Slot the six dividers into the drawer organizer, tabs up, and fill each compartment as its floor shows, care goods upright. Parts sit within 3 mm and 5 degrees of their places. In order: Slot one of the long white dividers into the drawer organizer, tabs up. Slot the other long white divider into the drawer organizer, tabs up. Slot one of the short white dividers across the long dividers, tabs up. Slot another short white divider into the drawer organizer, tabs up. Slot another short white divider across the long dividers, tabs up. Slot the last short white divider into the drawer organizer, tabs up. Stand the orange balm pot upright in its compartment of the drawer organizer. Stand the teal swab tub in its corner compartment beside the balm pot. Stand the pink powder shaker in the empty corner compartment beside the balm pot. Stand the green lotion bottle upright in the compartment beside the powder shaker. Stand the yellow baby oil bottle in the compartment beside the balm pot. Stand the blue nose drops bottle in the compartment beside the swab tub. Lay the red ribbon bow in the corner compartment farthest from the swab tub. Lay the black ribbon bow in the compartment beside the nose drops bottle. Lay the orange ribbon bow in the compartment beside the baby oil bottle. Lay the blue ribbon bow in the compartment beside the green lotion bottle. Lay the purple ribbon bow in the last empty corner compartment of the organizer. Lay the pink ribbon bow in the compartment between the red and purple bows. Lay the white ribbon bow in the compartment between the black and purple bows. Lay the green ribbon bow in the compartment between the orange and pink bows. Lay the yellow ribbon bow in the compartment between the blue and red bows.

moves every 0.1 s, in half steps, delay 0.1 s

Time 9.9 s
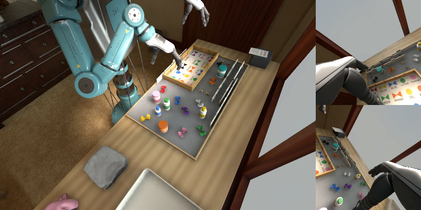C554 R503611383500600500596500471096t515488623i521606624m504606625e434603350 L544608460500600500404500529096t515512623i521394624m504394625e512584536

hold
B498500495
B495501482
B490503465
B485504450
B482505440
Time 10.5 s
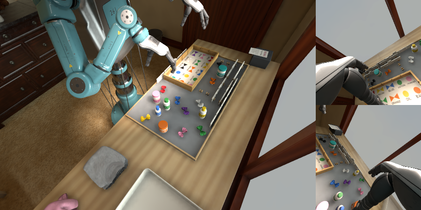C554 R492611378500600500593500462096t515488623i521606624m504606625e420603352 L540608451500600500407500538096t515512623i521394624m504394625e516584530

B480505435
B481505436
B483504443
B487503455
B491502470
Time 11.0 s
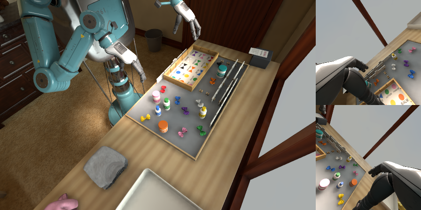C554 R464611370500600500582500443096t515488623i521606624m504606625e388603361 L527608431500600500418500557096t515512623i521394624m504394625e521584513

B496501486
hold
hold
hold
hold
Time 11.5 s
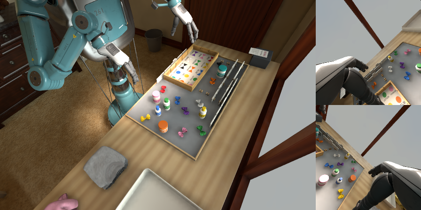C554 R461611370500600500581500441096t515488623i521606624m504606625e385603362 L525608429500600500419500559096t515512623i521394624m504394625e521584511

hold
R492506488 L500494506500512500500t500496501i500505501m500505500
R483516472500498500500 L499490514500526500500t500490501i500510501m500511500
R471528451500496500500 L498500528500550500500t500490501i500512501m500512500
R459536435500494500500 L495514539500570500500t500488500i500512500m500512500
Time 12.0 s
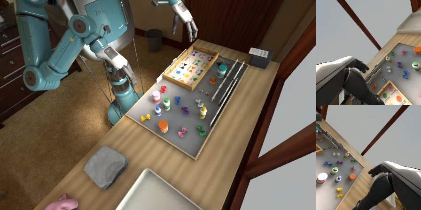C554 R457614364500600500581500442096t515488623i521606624m504606625e376602361 L525607432500600500432500574084t515503624i521404626m504403625e522582518

R454540426500492500500 L495528549500586500500t500488500i500511500m500512500
R453542422500492500500 L496536554500596500500t500488500i500511500m500512500
R453544422500494500500 L496540554500598503500t500487500i500511500m500512500
R453544422499494498500 L496542554500598503500t500489500i500511500m500512500
R453542422499494498500 L496544554500598500500t500490500i500512500m500512500
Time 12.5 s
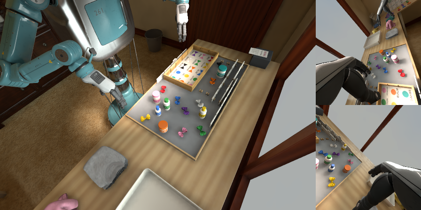C554 R445626344500600500585500447096t515488623i521606624m504606625e353593360 L524616445500600501510499600048t515485624i521422626m504422625e519576539

R451542420500494500500 L496546554500600500500t500491500i500513500m500512500
R453544419500492500500 L495546555500602500500t500491500i500513500m500512500
R453544419500492500500 L495546555500604500500t500490500i500506500m500505500
R454542423498494501500 L495548555500604500500t500490500i500506500m500506500
R456540429498494501500 L493548556501604502500t500498499i500504499m500502499
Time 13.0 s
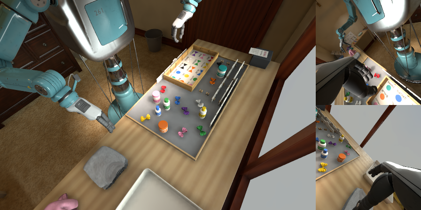C554 R432637323500600500588500453096t515488623i521606624m504606625e344584360 L523629460500600499585500553020t515471625i521437626m504436626e519579535

R467532444499496498500 L493552556503604500500t501489496i500511497m500507498
R477522462499498498500 L495560555502604499500t500497500i500501500m500502500
R487510479 L495574555502602499500t500493499i500504499m500502500
L496588554502598499500t501487496i499508497m500504499
L497596542502580499500t499502501i500497501m500499501e495522473
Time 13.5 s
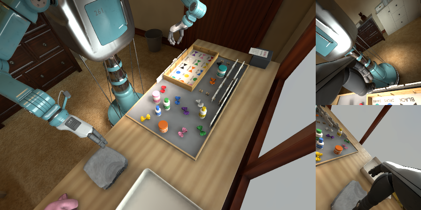C554 R427642314500600500589500455096t515488623i521606624m504606625e343583360 L521646474499600499594500466002t516461622i521446624m504441624e519584526

L497596530502556499500m500498501
L499576517502532499500
L498552507502514499500
L500526503i500499500
L500510500
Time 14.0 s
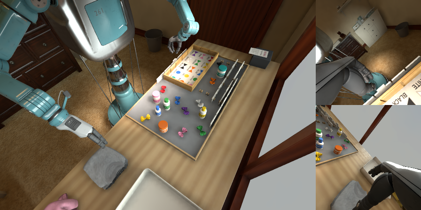C554 R427642314500600500589500455096t515488623i521606624m504606625e343583360 L521663478500600500581501441012t515467624i521440626m504439625e517589521

L500502500499500498500
hold
hold
hold
L499518498
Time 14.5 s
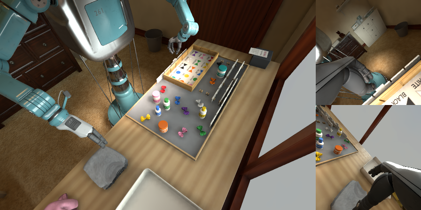C554 R427642314500600500589500455096t515488623i521606624m504606625e343583360 L521664478500600500581500441012t515467624i521440626m504439625e517589521

L496536498
L493552498
L496558498
L497550500
L500534500
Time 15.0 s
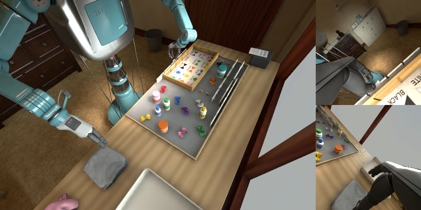C554 R427642314500600500589500455096t515488623i521606624m504606625e343583360 L520676478500600500581500441012t515467624i521440626m504439625e514595517

L500516500
hold
hold
Lt500498500i500503500m500503500
Lt500495500i500505500m500505500
Li500506500m500505500
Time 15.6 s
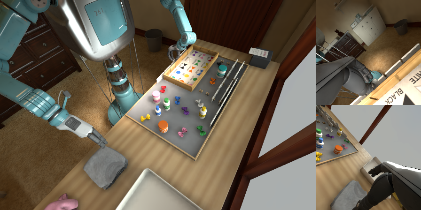C554 R427642314500600500589500455096t515488623i521606624m504606625e343583360 L520678478500600500581500441010t515466624i521441626m504441626e514595516

Lt500496500i500506500m500506500
Lt500496500i500506500m500506500
Lt501496499i500503499m500501499
Lt502487495i499507496m500502497
Lt502480491i499512493m500504496
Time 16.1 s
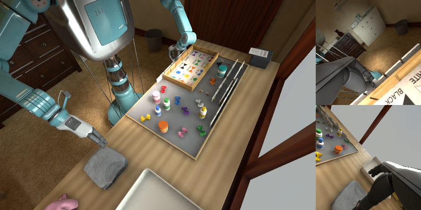C554 R427642314500600500589500455096t515488623i521606624m504606625e343583360 L520678478500600500581500441002t515463625i521447626m504446626e514595516

L500500500t502479491i499512493m500506497
L502490499i499514494m501507497
L502478499t502481493
L502462499m501508497
L502450499
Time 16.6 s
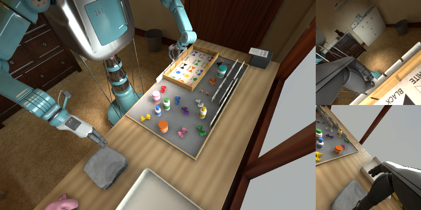C554 R427642314500600500589500455096t515488623i521606624m504606625e343583360 L520675478500600500581500441000t515460624i522446626m505445625e515594518

L502438499500496500500
L504436499501486502500
L509454495500464503500
L513476494500440503500
L516490494500428503500
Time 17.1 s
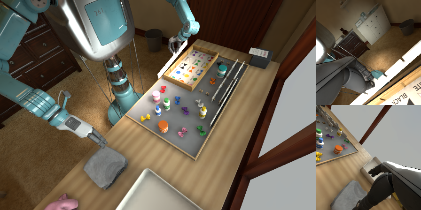C554 R427642314500600500589500455096t515488623i521606624m504606625e343583360 L521661477500600500590500457000t515461624i522447626m505445626e517589524

L517496493500426503500e497492530
L517496493498428501500
L517496493498428501500
L517496493498428501500
L517498493498426501500
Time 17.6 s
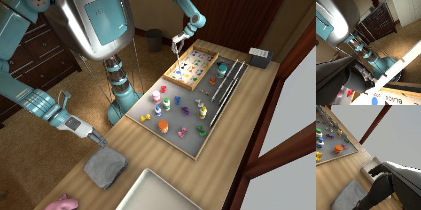C554 R427642314500600500589500455096t515488623i521606624m504606625e343583360 L526660475498600499597502522000t515461624i522447626m505445626e515588533

L517498493498426501500
L516498494498428501500
L516498494497428500500
L517498493497428500500
L517496493497428500500e486478547
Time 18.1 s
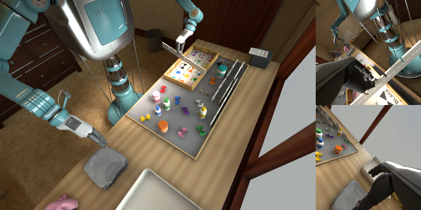C554 R427642314500600500589500455096t515488623i521606624m504606625e343583360 L530660473499600497563503578000t515461624i522447626m505445626e510586546

L516496491497428500500
L515498492497426500500
L516500494499426498500
L515500492499430498500
L513498491497432500500e478510517
